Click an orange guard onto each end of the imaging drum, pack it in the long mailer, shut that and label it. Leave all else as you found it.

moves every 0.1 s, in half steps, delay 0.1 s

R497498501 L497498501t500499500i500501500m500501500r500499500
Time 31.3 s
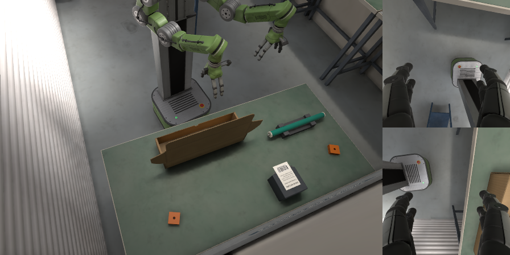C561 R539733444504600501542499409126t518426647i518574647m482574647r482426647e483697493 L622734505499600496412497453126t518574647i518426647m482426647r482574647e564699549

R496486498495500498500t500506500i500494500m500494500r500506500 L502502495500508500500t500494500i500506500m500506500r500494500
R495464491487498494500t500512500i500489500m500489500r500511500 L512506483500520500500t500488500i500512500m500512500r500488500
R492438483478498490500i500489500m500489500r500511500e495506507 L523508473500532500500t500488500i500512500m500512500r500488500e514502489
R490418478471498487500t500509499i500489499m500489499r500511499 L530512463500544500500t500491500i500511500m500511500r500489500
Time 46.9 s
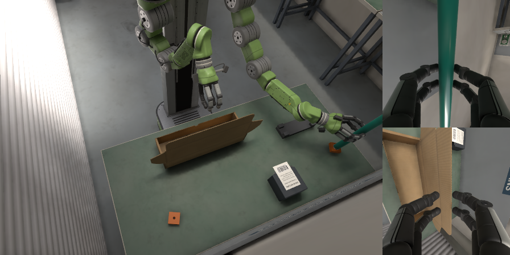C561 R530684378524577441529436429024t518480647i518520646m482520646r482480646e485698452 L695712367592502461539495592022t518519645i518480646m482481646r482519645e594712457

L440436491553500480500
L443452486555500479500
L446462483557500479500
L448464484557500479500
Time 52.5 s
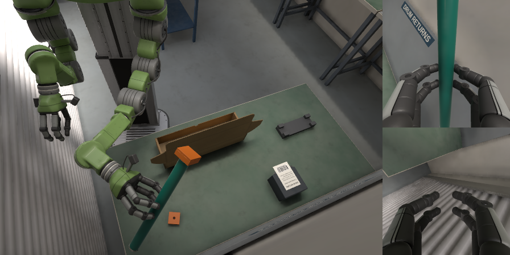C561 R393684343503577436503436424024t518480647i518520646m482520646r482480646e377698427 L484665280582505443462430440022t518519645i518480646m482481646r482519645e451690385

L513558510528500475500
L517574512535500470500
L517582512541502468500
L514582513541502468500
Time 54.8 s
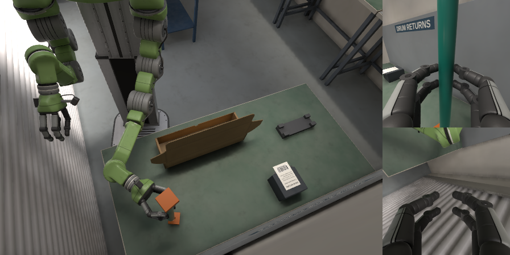C561 R393684343503577436503436424024t518480647i518520646m482520646r482480646e377698427 L491709285582500443443500418022t518519645i518480646m482481646r482519645e456707396

L516522509501500498500
hold
hold
hold
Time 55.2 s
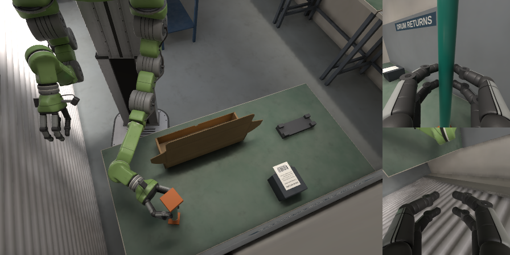C561 R393684343503577436503436424024t518480647i518520646m482520646r482480646e377698427 L494713286582499443443501418022t518519645i518480646m482481646r482519645e457708397

hold
L499504502
L499512502i501550463m501550463r501451464
L499516502
L499518502
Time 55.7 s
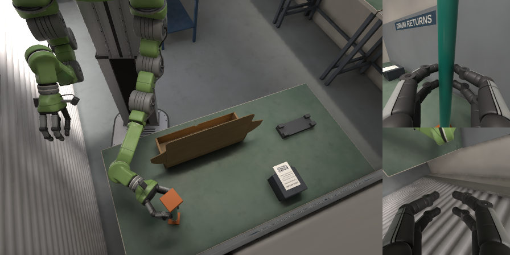C561 R393684343503577436503436424024t518480647i518520646m482520646r482480646e377698427 L494715285582499443443501418022t518519645i518480646m482481646r482519645e457708397

L499516502
L499512502
L501504503499500502500
hold
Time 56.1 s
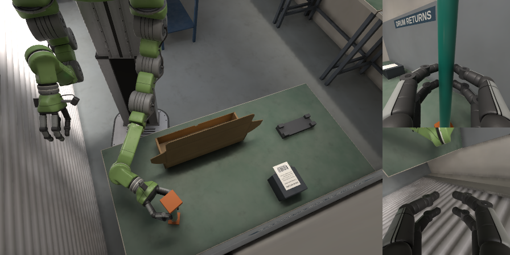C561 R393684343503577436503436424024t518480647i518520646m482520646r482480646e377698427 L493719285582500443443500418022t518519645i518480646m482480646r482519645e457708396

L500498504
hold
L499498502
L499506502
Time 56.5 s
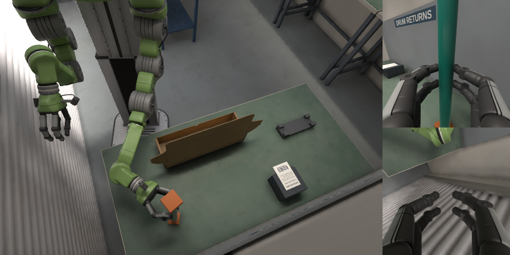C561 R393684343503577436503436424024t518480647i518520646m482520646r482480646e377698427 L494719285582500443443500418022t518519645i518480646m482481646r482519645e457708396

L501516503502500501500
L501524503504500500500
L501530503
L501536503
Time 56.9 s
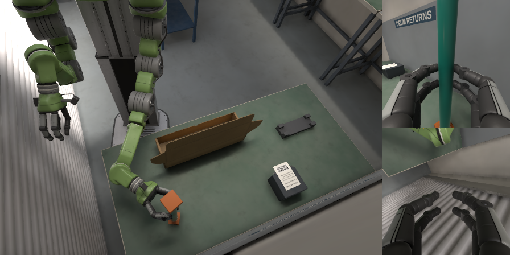C561 R393683344503576435503435424024t518480647i518520646m482520646r482480646e377698427 L493719285583499444444501417022t519519645i518480646m482481646r482519645e457707395

L504540502505502502500
L504542502
L501542503507500503500
hold
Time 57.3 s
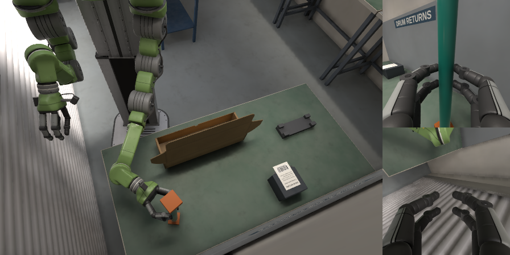C561 R393683344503576436503435424024t518480647i518520646m482520646r482480646e377698427 L493719285582499443443501418022t519519645i518480646m482481646r482519645e457707395

hold
L501518503505502502500
L501490503504502502500
L497450503501500503500
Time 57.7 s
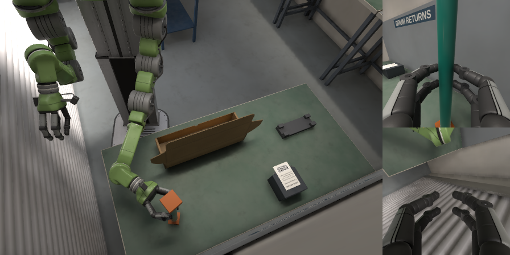C561 R393684343503576436503436424024t518480647i518520646m482520646r482480646e377698427 L493719285582500443443501418022t519518645i518480646m482481646r482519645e457707395

L488408503497498503500
L468392508496498509500
L451400511498498514500
L437408509497496516500
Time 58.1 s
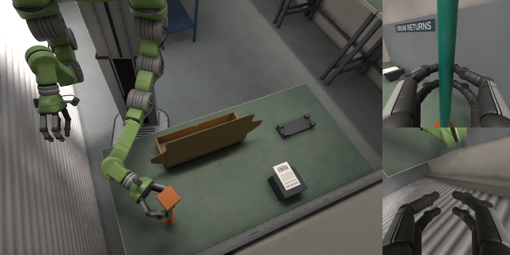C561 R393684343503577436503436424024t518480647i518520646m482520646r482480646e377698427 L489702285583504444444498417022t518518645i518480646m482480646r482519645e455705396

L432418505499496517500
L436430500501496518500
L443436501500498515500
L455446504499498513500
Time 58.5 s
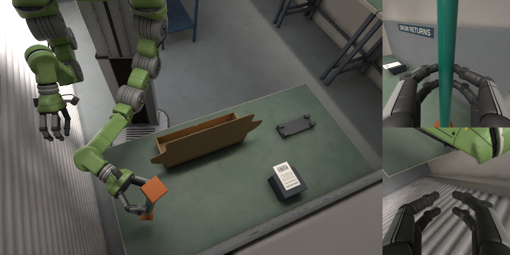C561 R393684343503577436503436424024t518480647i518520646m482520646r482480646e377698427 L475686286583514446447490416022t518518645i518480646m482480646r482519645e448695392

L467458505500498511500
L482476505
L496492505
hold
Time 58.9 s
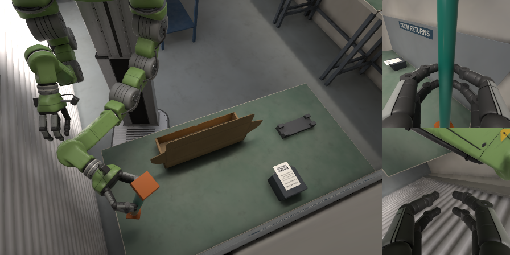C561 R393684343503576436503436424024t518480647i518520646m482520646r482480646e377698427 L468679286582519446448487416022t518518645i518480646m482480646r482519645e444688389

hold
hold
hold
L503498503
hold
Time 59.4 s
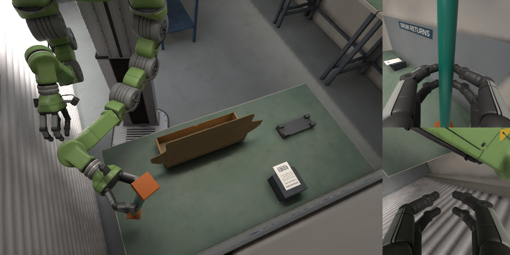C561 R393684343503577436503436424024t518480647i518520646m482520646r482480646e377698427 L469679286582519446448487416022t518518645i518480646m482480646r482519645e444688389

hold
hold
B499503502
B494510507
B488520515
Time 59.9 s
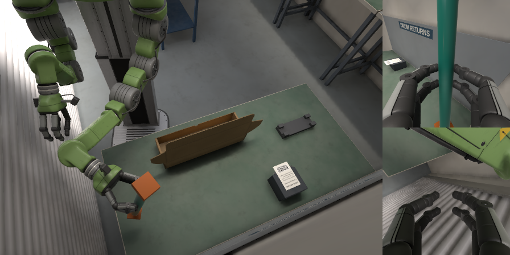C561 R393684343503577436503436424024t518480647i518520646m482520646r482480646e377698427 L469679286582519447448487415022t518518645i518480646m482480646r482519645e444688389

B482531523
L517496512 B477540530
B472547535
B469551539
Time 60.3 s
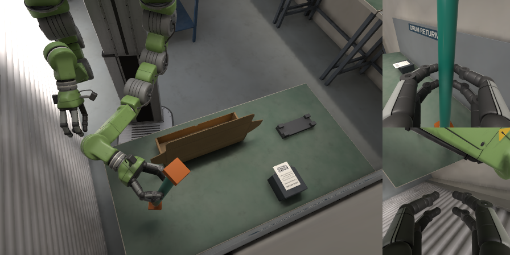C561 R413684349507577436508436424024t518480647i518520646m482520646r482480646e392698432 L492679297586519452454487412022t518518645i518480646m482480646r482519645e462689399

B467554541
B466555542
B467554541
B469551539
